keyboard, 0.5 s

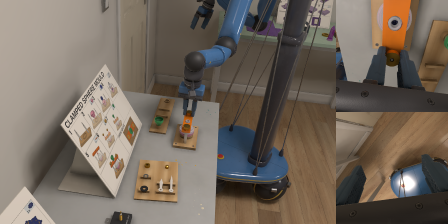R 222 650 1987, -30 95 5, 70 19 69, 94. L 131 729 1147, 0 100 0, -97 0 26, 23. Base. Camera 1623, 3 54 84, 100 -6 0

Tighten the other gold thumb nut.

L> e2 z15
